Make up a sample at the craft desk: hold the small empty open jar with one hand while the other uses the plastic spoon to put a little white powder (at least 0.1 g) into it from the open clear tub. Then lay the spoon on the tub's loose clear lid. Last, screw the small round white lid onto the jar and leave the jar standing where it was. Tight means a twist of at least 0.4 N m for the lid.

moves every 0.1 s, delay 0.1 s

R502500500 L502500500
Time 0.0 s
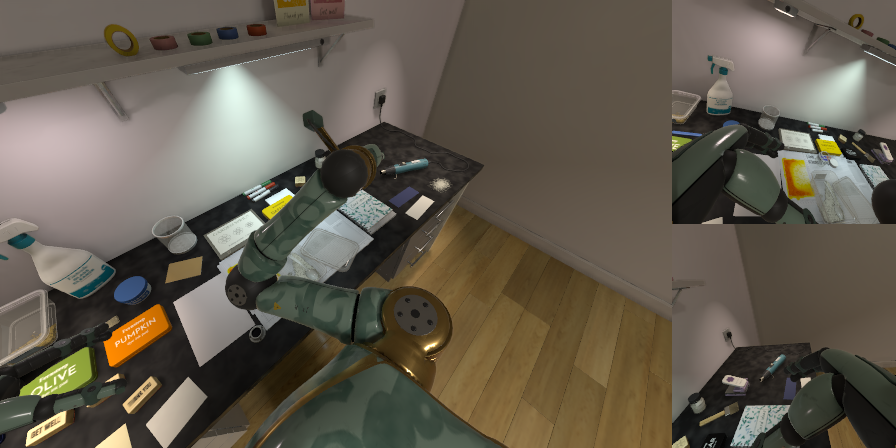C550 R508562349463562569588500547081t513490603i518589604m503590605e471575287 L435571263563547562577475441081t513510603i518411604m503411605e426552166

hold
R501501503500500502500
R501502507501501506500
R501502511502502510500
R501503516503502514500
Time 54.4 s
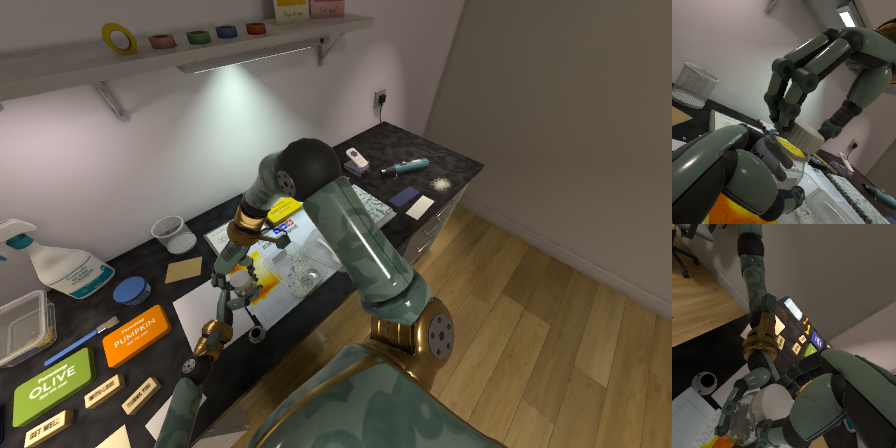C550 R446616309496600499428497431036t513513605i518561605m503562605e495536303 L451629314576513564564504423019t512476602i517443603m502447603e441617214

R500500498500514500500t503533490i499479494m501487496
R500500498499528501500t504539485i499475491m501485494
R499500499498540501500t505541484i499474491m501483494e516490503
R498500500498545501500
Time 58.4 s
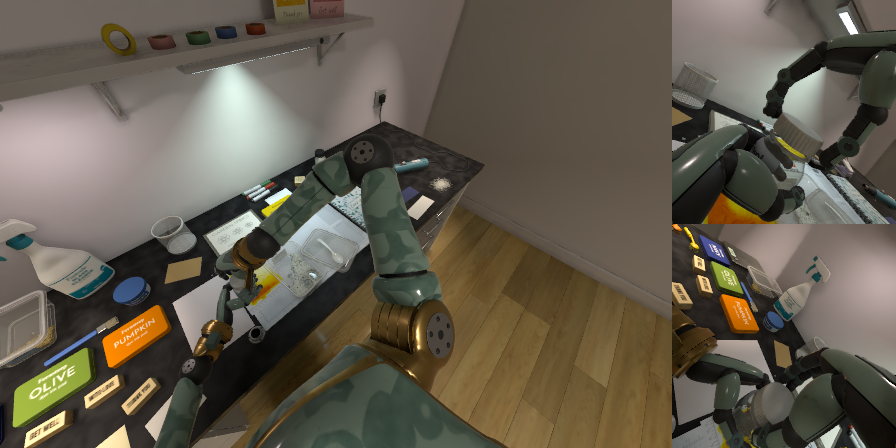C550 R446616309496600499403496523053t513507605i518572605m504572605e514543319 L451629314576513564564505424018t512476602i517443603m503447603e441617214

R499501496502476500500e467468464
R499498498502478502500e460470458
R501497498501486501500
R502500498
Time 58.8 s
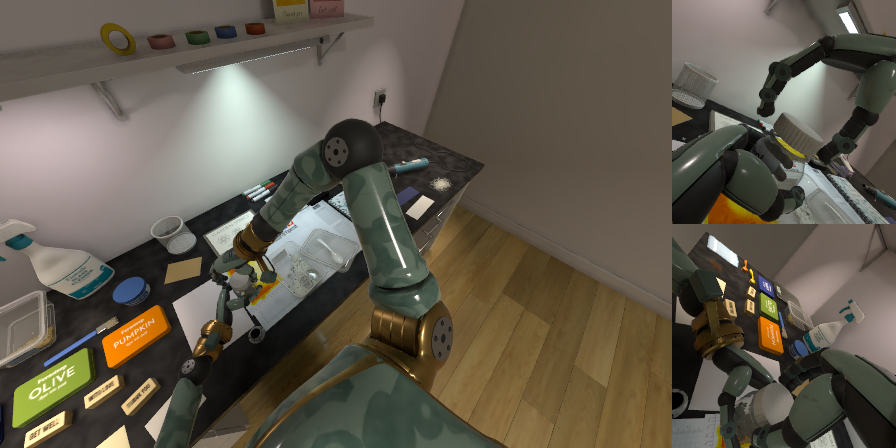C550 R446616309495600500401495486053t513507605i518572605m504572605e505532307 L451629313576513564564505424018t512476602i517443603m503447603e441617214

hold
hold
hold
hold
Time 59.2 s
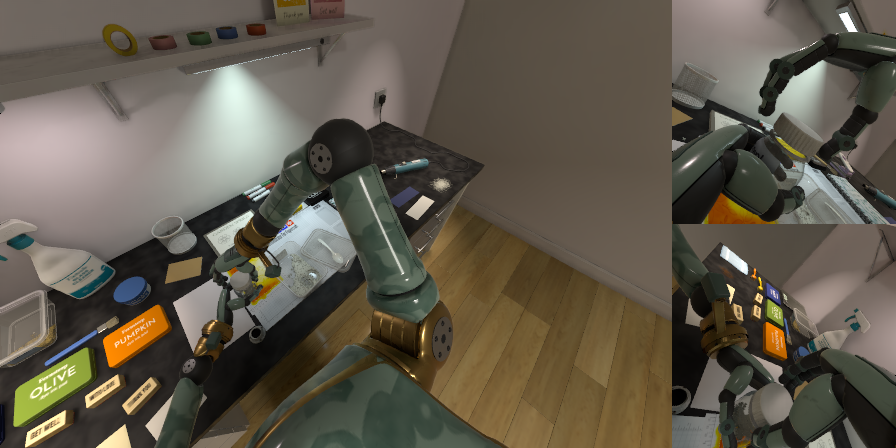C550 R446616309495600499402495482053t513507605i518572605m504572605e504532305 L451629314576513564564505424018t512476602i517443603m503447603e441617214

hold
R501501496
R501501497
hold
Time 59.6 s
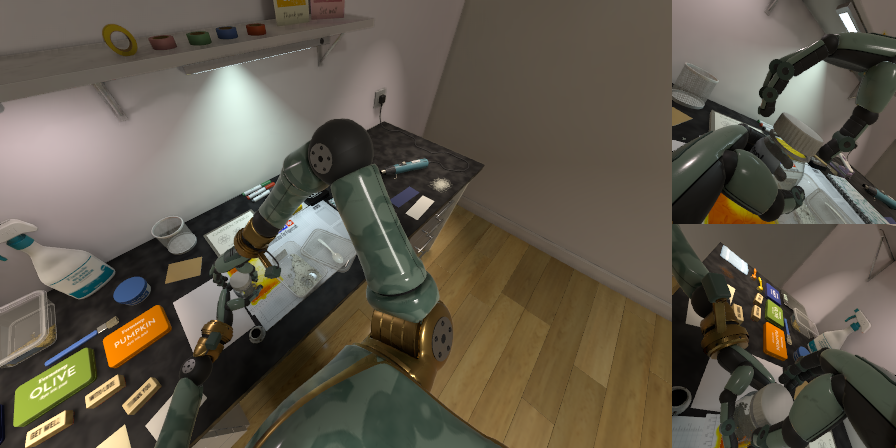C550 R446617309496600499402495482053t513507605i518572605m504572605e504532306 L451629314576513564564505424018t512476602i517443603m503447603e442617214

hold
hold
R500500499501500499500t500502500i500498500m500499500
R501499501t501510500i500493500m500496500
R501499500501500499500t500504500i500495500m500495500
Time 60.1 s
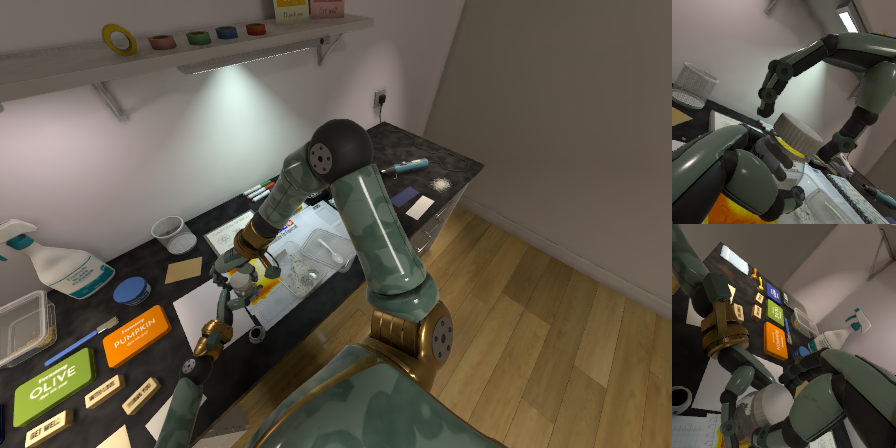C550 R446617309496600500402496482053t513507605i518572605m504572605e503532305 L451629314576513564564505424018t512476602i517443603m503447603e441617214

R501500499t500504500i500495500m500495500
Rt500498500i500495500m500495500
Ri500495500m500495500
Ri500498500m500495500
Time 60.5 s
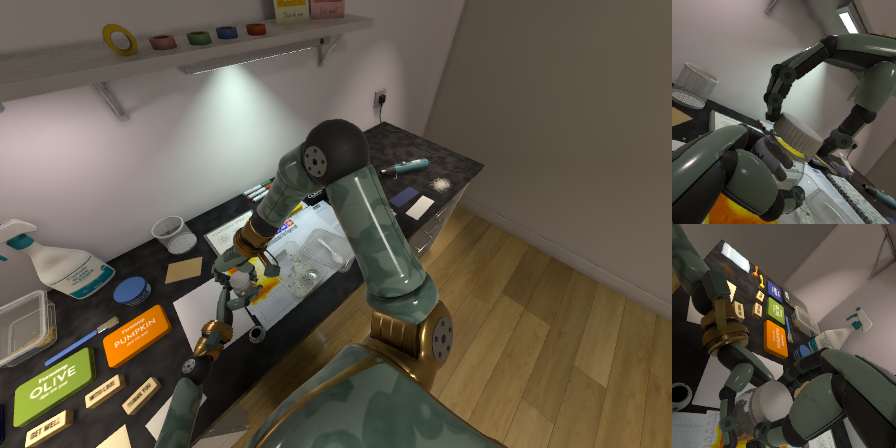C550 R446616310497600500402497482042t513511605i518566605m504566605e502531304 L451629314576513564564505424018t512476602i517443603m503447603e442617214

Ri500501500m500495500
Rm500495500
Rt500510499i500493499m500497499
Rt501526494i500483496m500492497
Rt503539487i499475492m500487495
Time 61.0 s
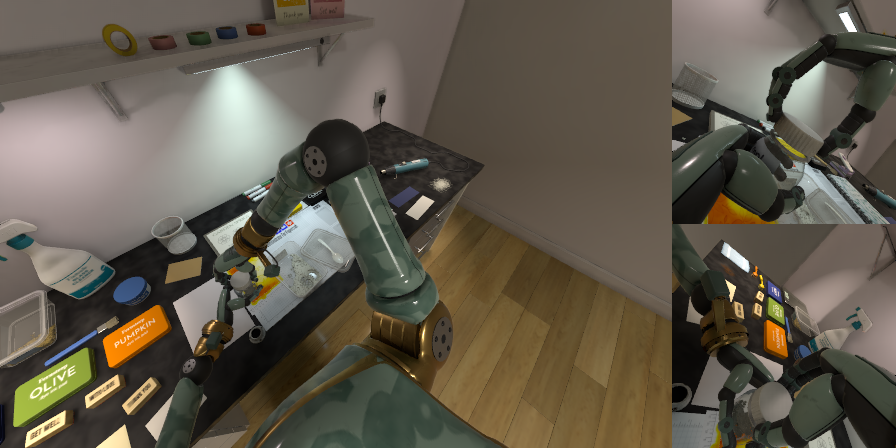C550 R446616310497600500402497482039t513511605i518563605m504562606e502531304 L451629314576513564564505424018t512476602i517443603m503447603e442617214

Rt503536488
Rt503527493i499482495m500490497
Rt503526493
R500500498500501500500
